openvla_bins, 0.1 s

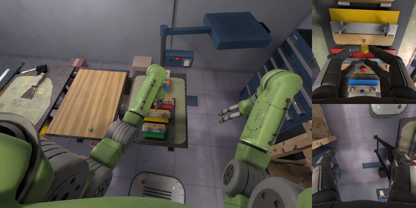R 374 73 633, 0 53 85, -99 -14 9, 126, tips 18 -74 147, 18 74 147, -18 74 147, -18 -74 147. L 2 -2 839, 0 53 85, -100 -8 5, 15, tips 18 16 146, 18 -15 146, -18 -4 146, -18 7 146. Base. Camera 780, 0 -53 -85

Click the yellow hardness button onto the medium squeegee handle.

128 128 128 128 128 128 255 128 128 128 128 128 128 128 128 128 128 128 128 128 131 128 128 128 128 1 128 128 128 128 128 128 128 128 128 128 128 128 128 128 128
